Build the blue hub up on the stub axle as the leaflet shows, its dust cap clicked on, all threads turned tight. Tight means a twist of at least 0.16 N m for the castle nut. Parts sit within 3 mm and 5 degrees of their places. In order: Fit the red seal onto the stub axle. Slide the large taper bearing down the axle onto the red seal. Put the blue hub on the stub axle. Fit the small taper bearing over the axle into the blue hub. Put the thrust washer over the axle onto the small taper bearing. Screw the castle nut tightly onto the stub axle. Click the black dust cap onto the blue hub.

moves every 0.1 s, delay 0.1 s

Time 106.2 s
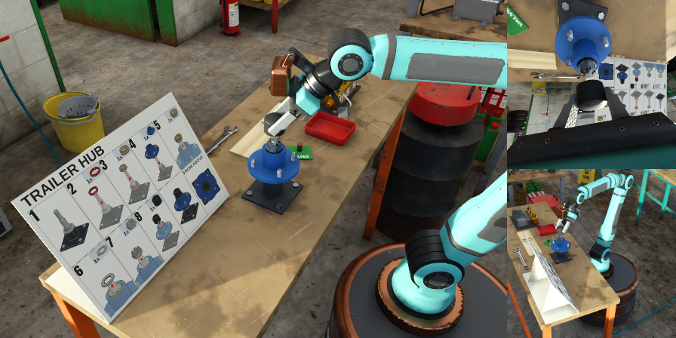C542 R508645453436577506491500400048

hold
R501499499
hold
R501500499
R501507499
R501516498
R502523498
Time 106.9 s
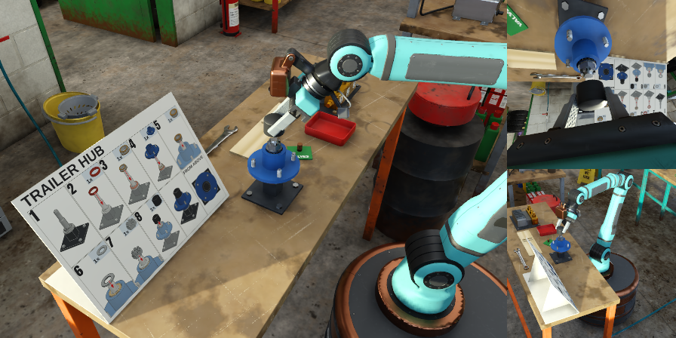C542 R508646452436577506491500400048

R501526499
R501524499
R501522500
R500517499
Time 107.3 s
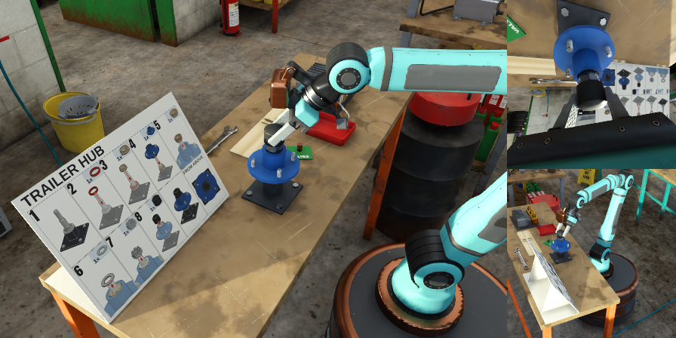C542 R508655452436577506491500400048

R500514499
R499511499
R499510499
R498510500
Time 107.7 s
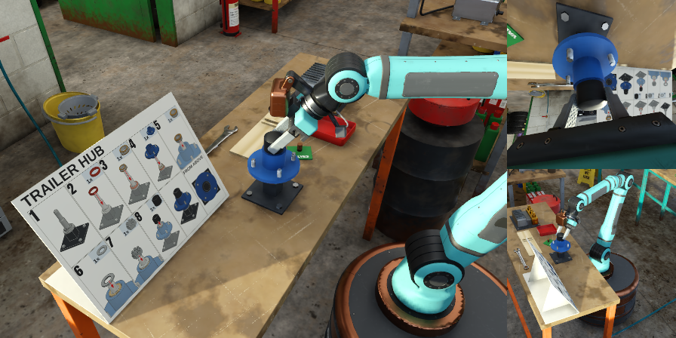C542 R509658452436577506491500400048

hold
hold
hold
R499503499
R501498499
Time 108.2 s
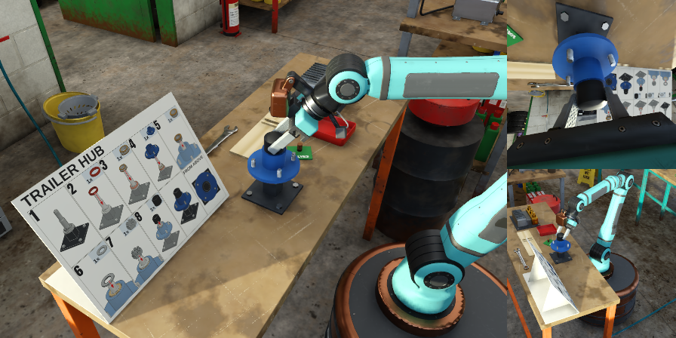C542 R509658452436577505491500400048

R501497499
hold
hold
hold
R501499499500500500500
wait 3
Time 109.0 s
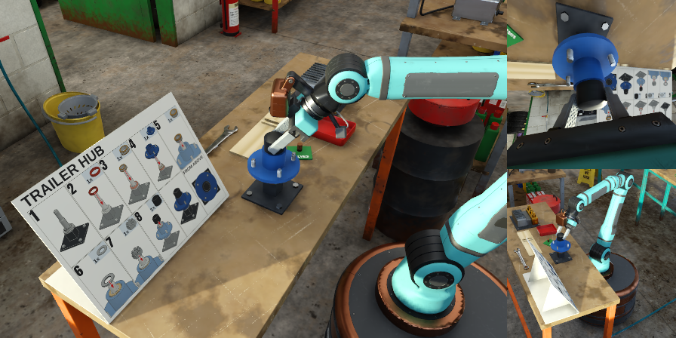C542 R509658452436577505491500400048

hold
hold
hold
hold
R501499499500500500517
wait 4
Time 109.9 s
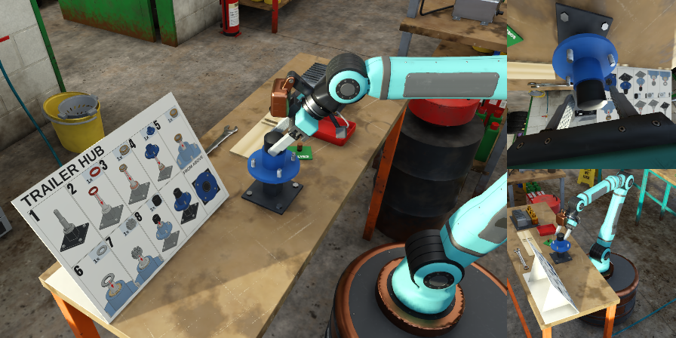C542 R509658452436577505491500400065

hold
R511488498500500499500
R523475497
R537462496
R545455495
R548453494
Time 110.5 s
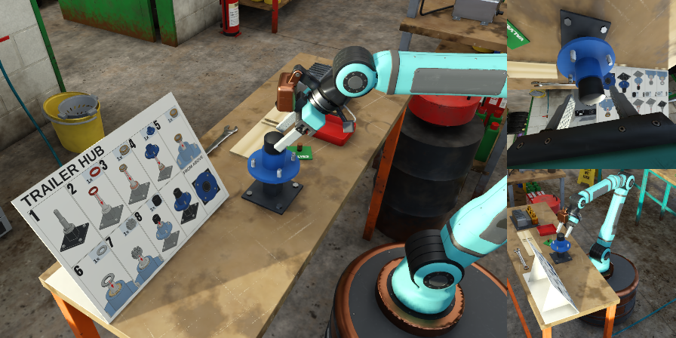C542 R516651452437577505491500400065

R547454494
R539461495
R530470496
R518481497
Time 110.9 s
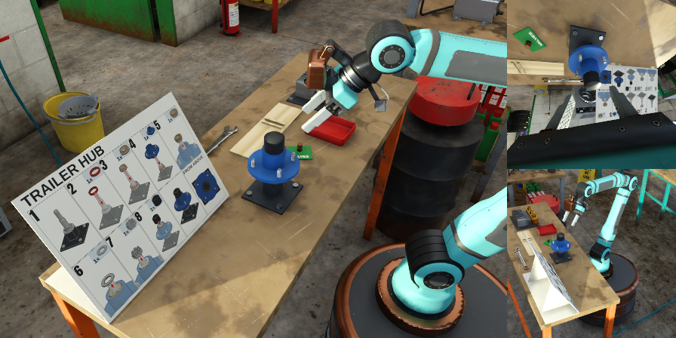C542 R530637450436577505491500400065

hold
hold
hold
hold
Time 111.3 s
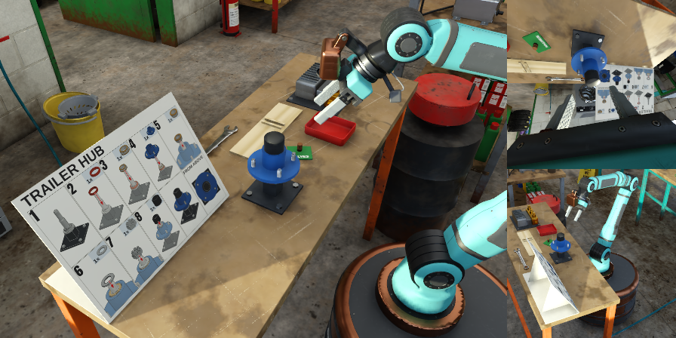C542 R533634450437577505491500400065

hold
hold
R499500500
hold
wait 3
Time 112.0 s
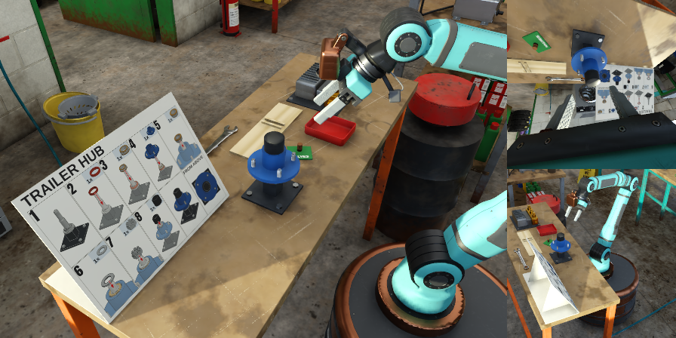C542 R533634450437577505491500400065

hold
hold
hold
hold
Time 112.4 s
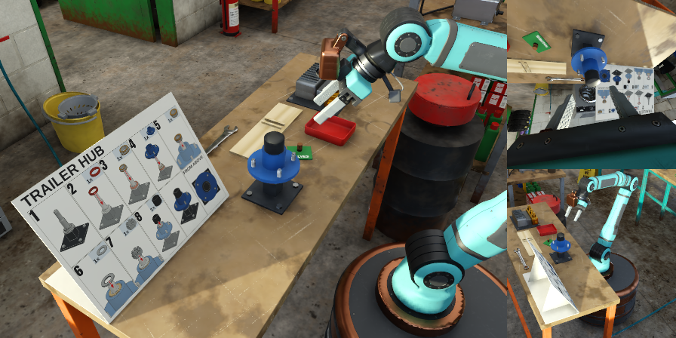C542 R533634450437577505491500400065

hold
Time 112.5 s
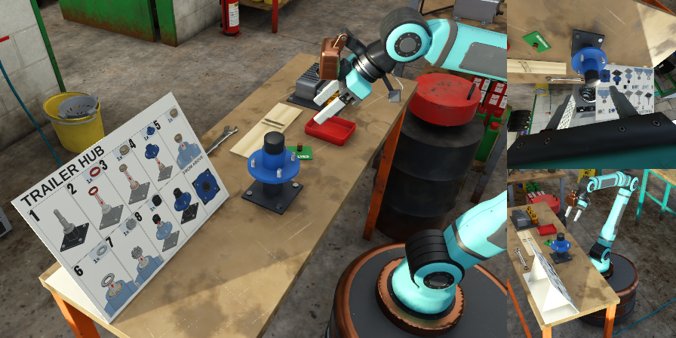C542 R533634450437577505491500400065

hold
hold
hold
hold
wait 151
done
